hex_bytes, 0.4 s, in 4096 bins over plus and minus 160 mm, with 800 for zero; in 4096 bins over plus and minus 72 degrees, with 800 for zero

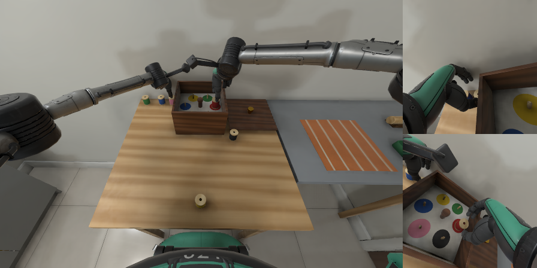R 60 365 492, -1 100 1, 1 -1 100, 39, tips 15 20 124, 23 74 125, 6 74 125, -10 41 63, -22 39 59. L -149 422 595, 8 96 27, 37 22 -90, 47, tips 15 -16 124, 24 -77 125, 6 -79 126, -10 -40 66, -22 -39 60. Base. Head 0 45. Camera 501, 0 78 62, 100 0 0

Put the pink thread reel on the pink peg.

60B4B569781A7F078796B8008008008008008008008008008007FE8208008008007D986B9C28008008007EC800800800800800800800800800800800800800800800800800800800800
